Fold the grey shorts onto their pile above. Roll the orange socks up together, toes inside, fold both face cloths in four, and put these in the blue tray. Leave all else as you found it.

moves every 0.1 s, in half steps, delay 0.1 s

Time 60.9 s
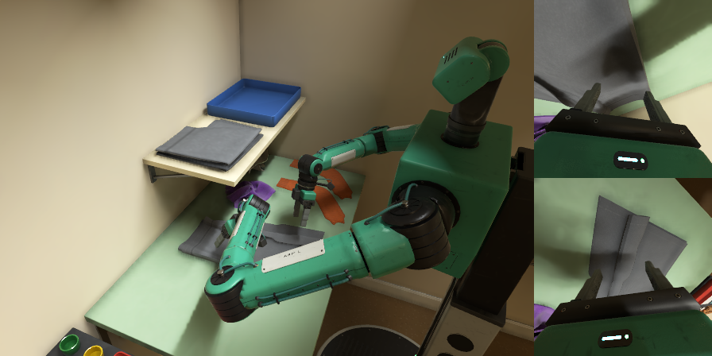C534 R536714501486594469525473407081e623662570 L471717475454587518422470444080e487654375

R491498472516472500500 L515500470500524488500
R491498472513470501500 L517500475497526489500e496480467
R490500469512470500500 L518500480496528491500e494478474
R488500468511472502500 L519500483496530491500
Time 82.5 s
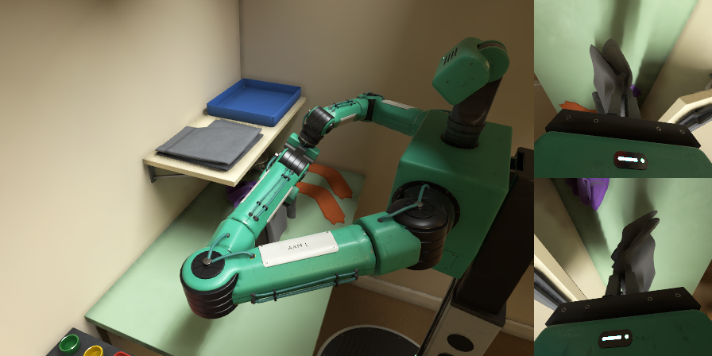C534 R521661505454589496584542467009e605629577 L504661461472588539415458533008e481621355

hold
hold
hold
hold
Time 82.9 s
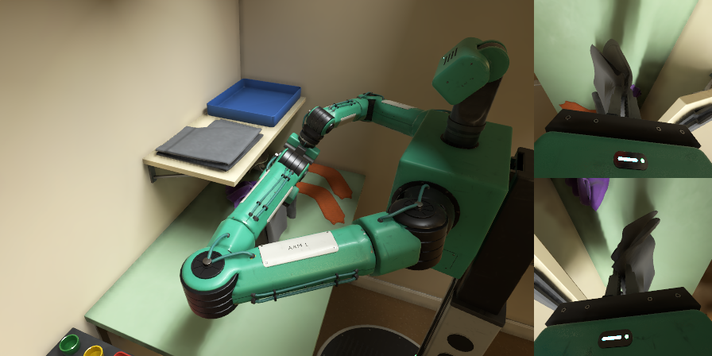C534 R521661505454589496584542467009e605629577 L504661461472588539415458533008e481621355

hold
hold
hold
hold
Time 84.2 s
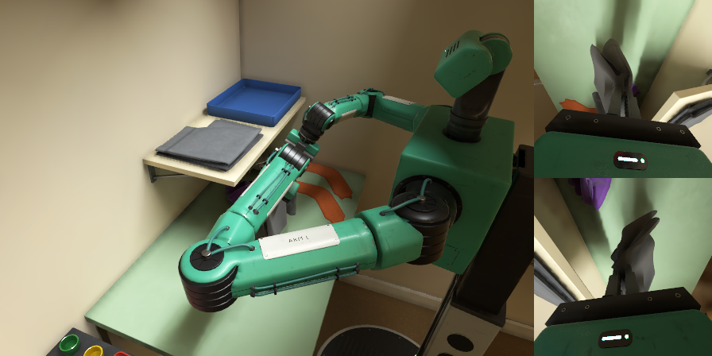C534 R521657505454589496584542467009e605624577 L504656461472588539415458533008e481615355

R503444499e498452499 L503444499e499452502
R503448499e498452499 L503448499e500452500
R503454499e500456500 L501454498e500456500
R503456499e500458500 L501454498e500460500
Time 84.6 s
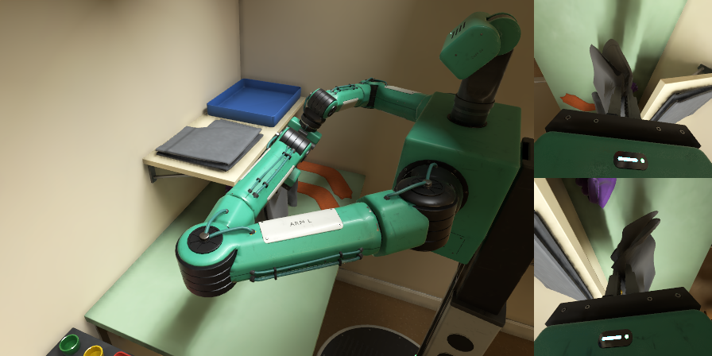C534 R521646505454589496584542467009e605614577 L504645461472588539415458533008e481605356

R503458499e500460500 L503458499e500460500
R503456499e498460499 L503456499e499460502
R503460499e498466499 L503460499e499464502
R503464499e498468499 L503466499e500468500
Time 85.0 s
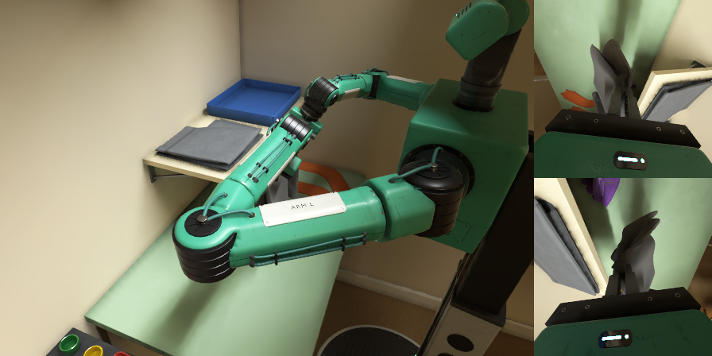C534 R521637505454589496584542467009e605605577 L504636461472588539415458533008e481596355

R503464499e500468500 L503466499e500468500
R503466499e500468500 L503466499e500468500
R503468499e500470500 L503466499e500470500
R503466499e500470500 L503466499e500470500
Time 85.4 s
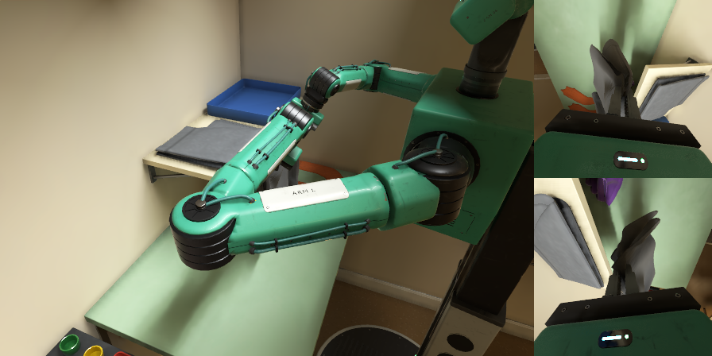C534 R521630505454589496584542467009e605598577 L504629461472588539415458533008e481589356

R503464499e500468500 L503464499e500468500
R503464499e500466500 L503462499e500466500
R503462499e498464499 L503462499e500466500
R503460499e498464499 L503462499e500466500
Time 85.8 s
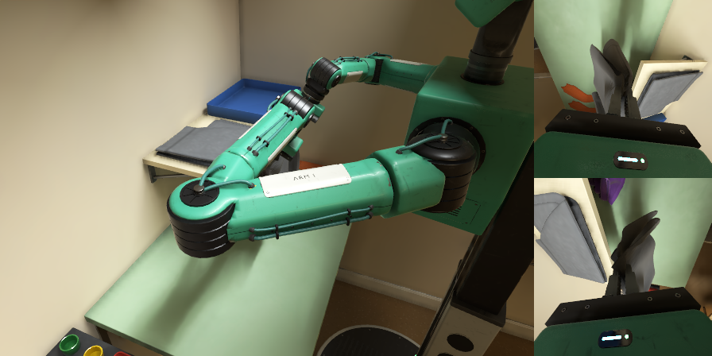C534 R521623505454589496584542467009e605591577 L504622461472588539415458533008e481582355

R503460499e498464499 L503460499e500464500
R503462499e500466500 L503460499e500464500
R503462499e500466500 L503460499e500464500
R503462499e500464500 L503464499e500466500
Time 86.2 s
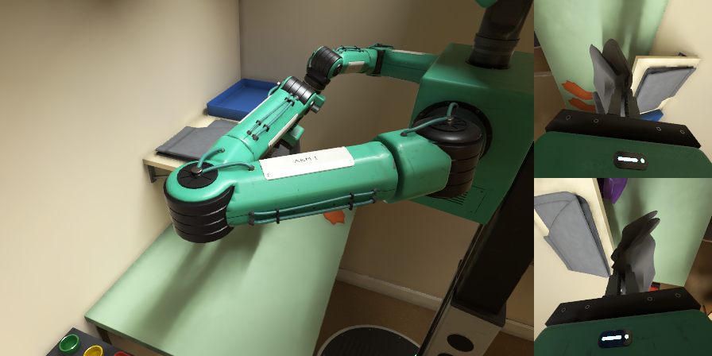C534 R521615505454589496584542467009e605583577 L504614461472588539415458533008e481574356

R504468498e501468498 L503470499e500468500
R504480498e501478498 L503480499e500476500
hold
hold
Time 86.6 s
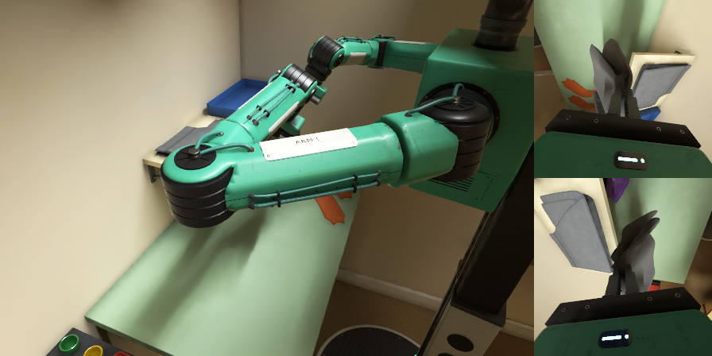C534 R521609504454589496584543467009e605576577 L504608461472588539415458533008e481567356

R502496501
hold
L504496498
hold
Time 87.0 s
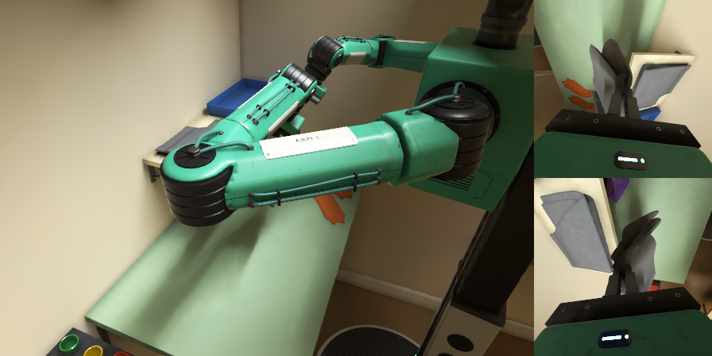C534 R521609505454589496584542467009e605576577 L504608461472588539415458533008e481567355

hold
hold
hold
hold
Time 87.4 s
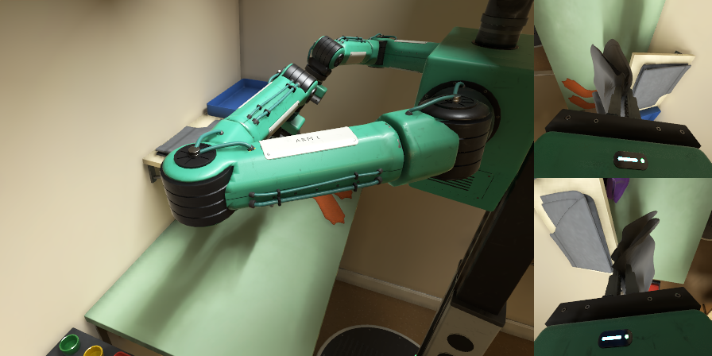C534 R521609505454589496584542467009e605576577 L504608461472588539415458533008e481567355

hold
hold
hold
hold
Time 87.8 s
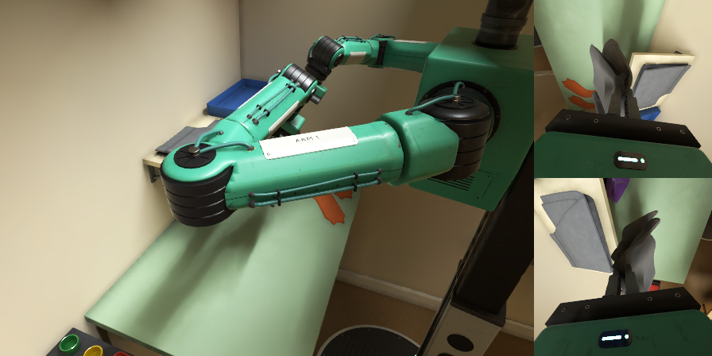C534 R521609505454589496584542467009e605576577 L504608461472588539415458533008e481567355

hold
hold
hold
hold
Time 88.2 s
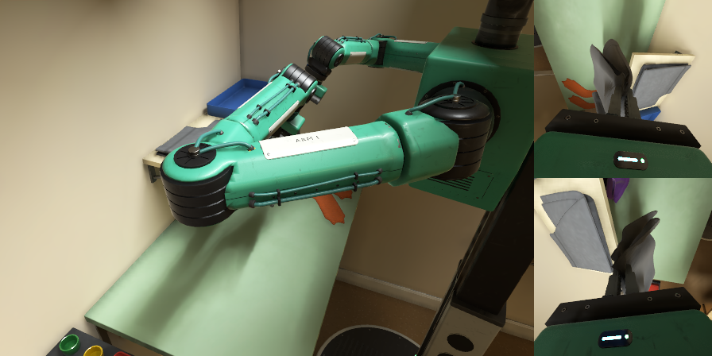C534 R521609505454589496584542467009e605576577 L504608461472588539415458533008e481567355

hold
hold
R502484501 L502484501501500503500
R502468504501500503500 L501468503501500505500
R499450506503500506500 L498450508502500508500
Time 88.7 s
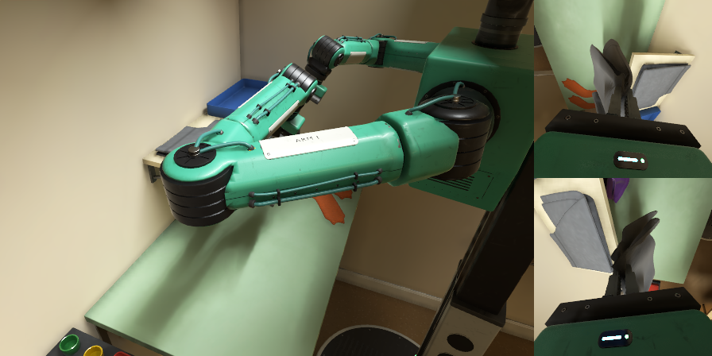C534 R521608505454589496584542467009e605576577 L504607461471588539416458533008e481567356

R494438510504500509500 L496438511504500509500
R489434515504500509500 L489434515504500509500
R486436520503500511500 L485436519504500509500
R480440523503500511500 L477442524505500512500
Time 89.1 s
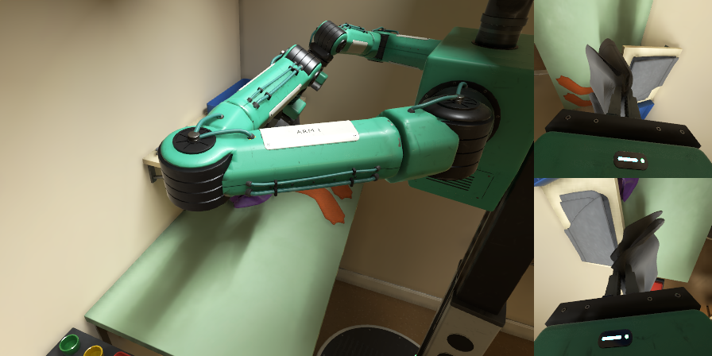C534 R519596507449586498582547468009e605570578 L502596463467585541418453532008e480561358

R473446526505500512500 L474446529505500512500
R466454531505500512500 L468454532505500512500
R462462534503500511500 L462462534505500512500
R457468538504500509500 L457468535504500509500e498484520
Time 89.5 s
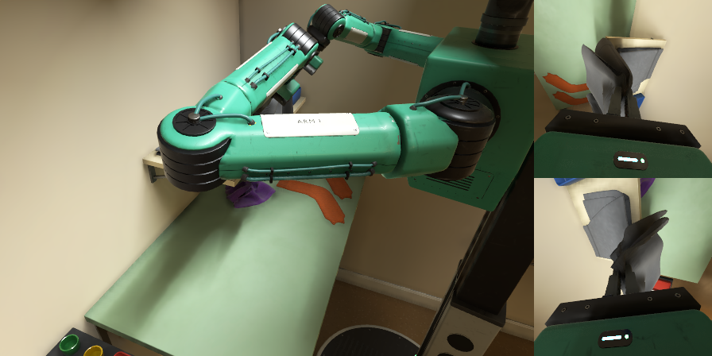C534 R513585513443582501578555470009e605566578 L496585469460581543422446531008e480557363

R456472537504500509500 L454472536504500509500
R454474536504500509500 L452476535504500509500
R451478537502502508500e489494496 L451480534504500509500
R450484536502502508500e489496496 L450484536504500509500
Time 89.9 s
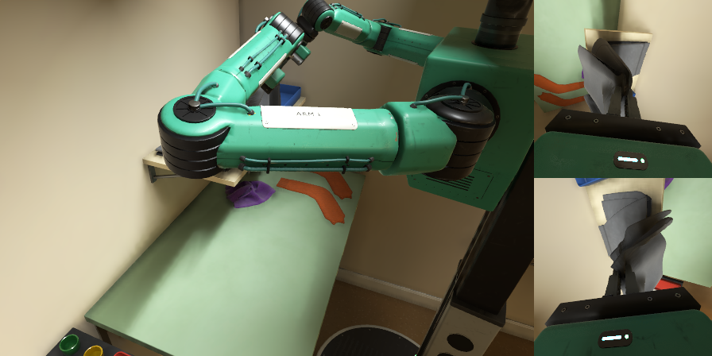C534 R503580521438578502575560471009e605565578 L486579477456578545425440529008e479554367

R449488533504500509500e485498494 L448488535504500509500
R447492532504500509500 L447492532504500509500
R446496534502500508500 L447496532503500506500
R445498531503500506500 L445498531503500506500e498502520
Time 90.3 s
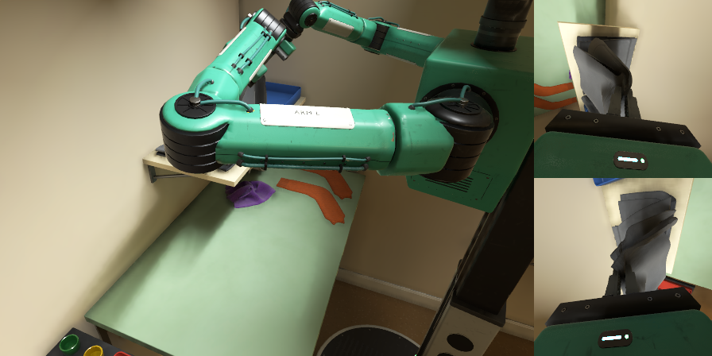C534 R491578529434575504571564472009e602564577 L474577485451574547429436528008e479555371

R445500531503500506500 L444498530503500506500e499500522
R445498531503500506500 L445498528503500506500e499502522
R446498529501500505500 L446500529503500506500
R446498529500502507500 L445498528504500509500
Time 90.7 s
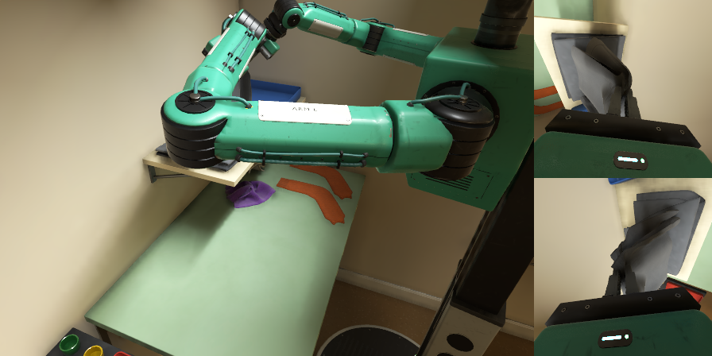C534 R479578536431572505569568474009e597564574 L462577492449571548431433527008e478555375

R445500528502502508500 L445498528
R445498528503500506500 L446500526503500506500
R444498525503500506500 L444500525503500506500
R444498525503500506500 L442500524503500506500
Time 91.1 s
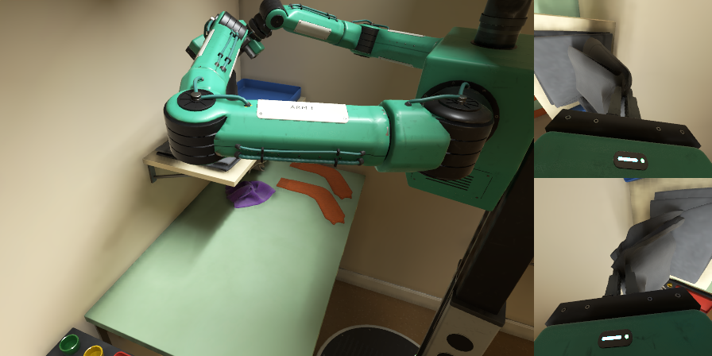C534 R466579542428569506566571474009e591565571 L449578499446568549434429526008e478557380

R443500523503500506500 L442498524503500506500
R443502523 L441502522
R443506523 L444504521502500504500
R443506523501502503500 L442508520
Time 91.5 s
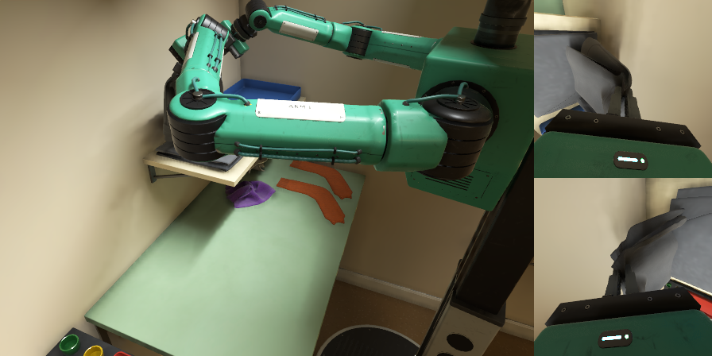C534 R453580548426567507564573475009e583565565 L436579504444566550437427525008e478558385

R447506520 L447508520501500503500
R461506516501500503500 L459506515
R475502511 L473502510
R493498505501500503500e482502483 L491498504501498503500e503494515
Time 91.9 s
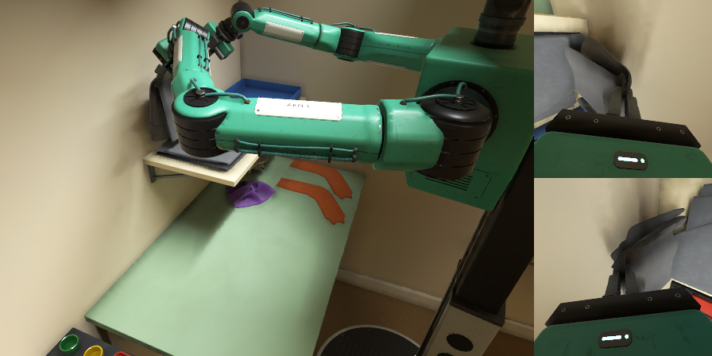C534 R441582552425566507563574475009e574565558 L424581509444565550437426525008e479560391

Re489496491
L505494499501500503500
R505496499
hold
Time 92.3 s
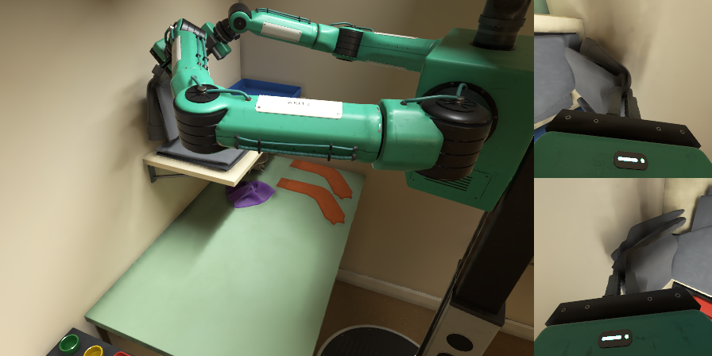C534 R440582553425565508562574476009e573565557 L423581509443565550438426524008e479559392

L503498499
hold
L507496500
L507494500
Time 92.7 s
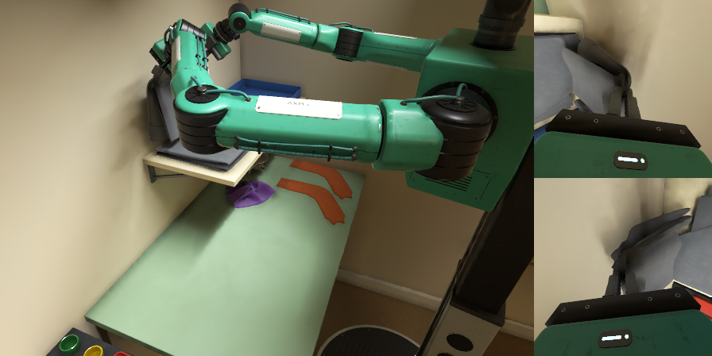C534 R439582553425566507562574476009e573565557 L422581509443565550438426524008e479559392

hold
hold
hold
hold
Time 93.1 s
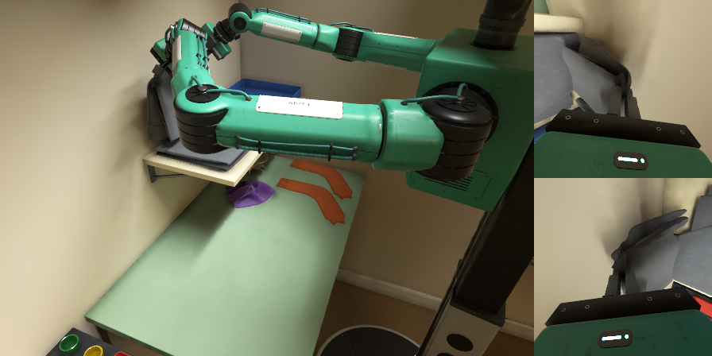C534 R440582553425566507562574476009e573565557 L423581509443565550438426524008e479559392

hold
hold
hold
hold
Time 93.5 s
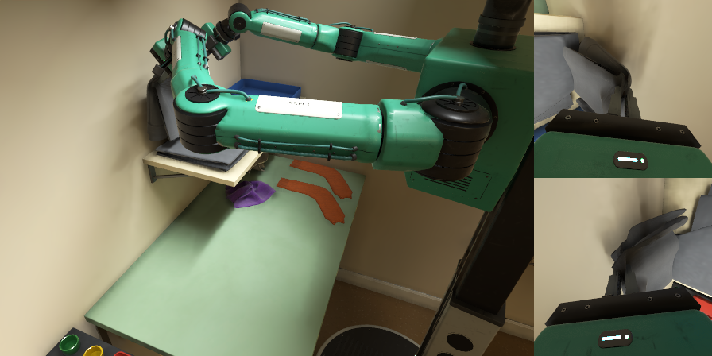C534 R440582553425566507562574476009e573565557 L423581510443565550438426524008e479559392

hold
hold
hold
hold
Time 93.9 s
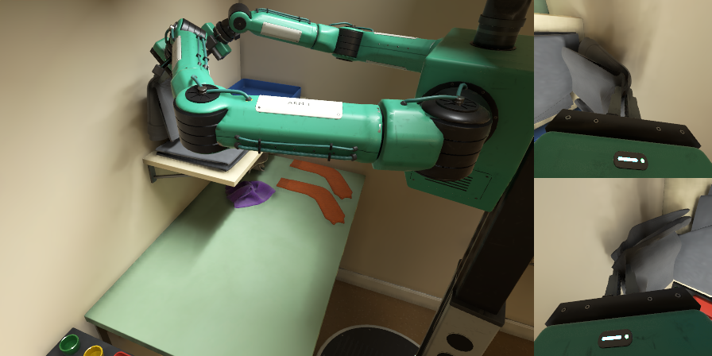C534 R440582553425566507562574476009e573565557 L423581510443565550438426524008e479559392

hold
hold
hold
hold
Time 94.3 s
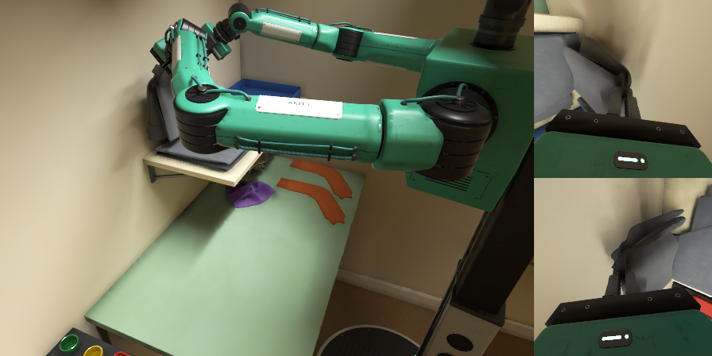C534 R440582553425566507562574476009e573565557 L423581510443565550438426524008e479559392

hold
hold
hold
hold
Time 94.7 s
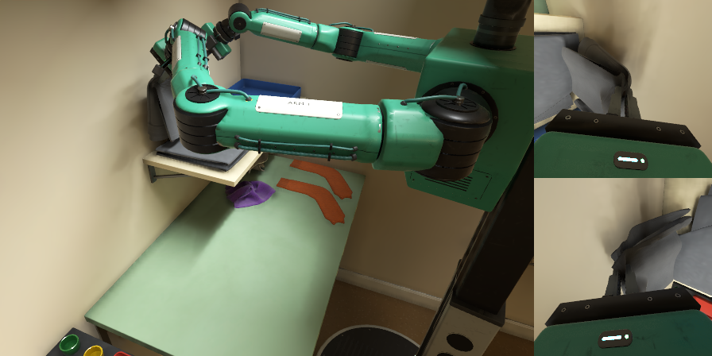C534 R440582553425566507562574476009e573565557 L423581510443565550438426524008e479559392

hold
hold
hold
hold
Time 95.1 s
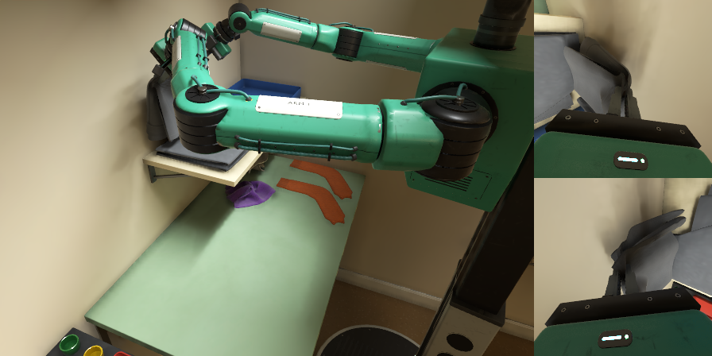C534 R440582553425566507562574476009e573565557 L423581510443565550438426524008e479559392

hold
hold
hold
hold
